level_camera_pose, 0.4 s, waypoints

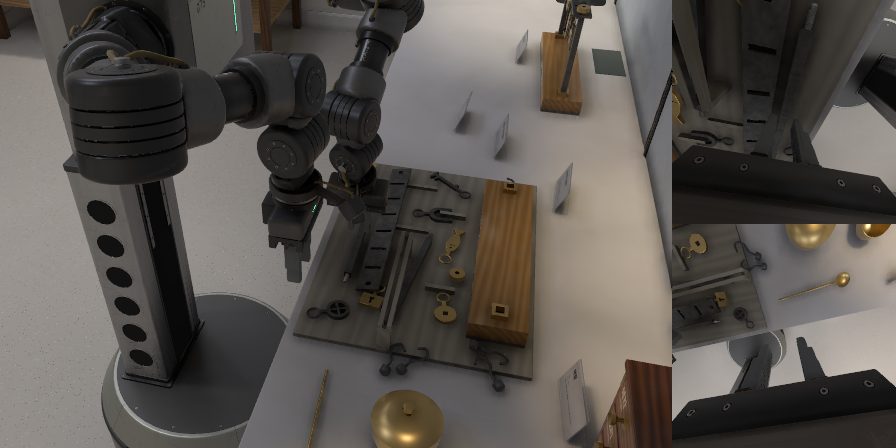R -50 666 718, 0 100 0, -24 0 -97, 36. L 51 845 1027, 6 97 24, -97 0 25, 21. Base. Camera 1647, 0 64 77, 100 -1 0
R487667430500600500476500403036 L513711507506597524403500525021 B500500500

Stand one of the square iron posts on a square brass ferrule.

L513721510506597524403500524021
